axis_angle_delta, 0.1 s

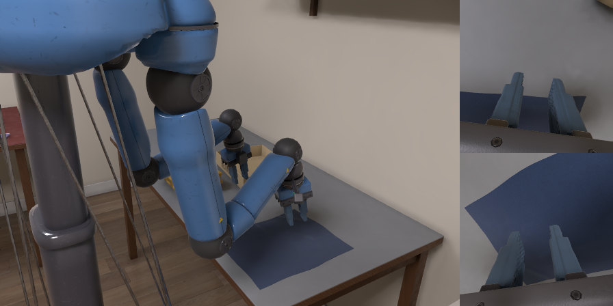R 488 -102 938, 23 -1 -97, -93 30 -22, 32. L 491 206 939, 20 3 -98, 98 0 20, 32. Base. Camera -209 -846 1553, 49 78 -38, 85 -53 1

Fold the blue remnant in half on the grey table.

right position: 3.6 -1.1 0.6; rotation: -0.19 0.19 0.96 5.2
left position: 3.5 -3.0 0.6; rotation: -0.99 0.04 0.17 0.5
base: 0.0 0.0 0.0
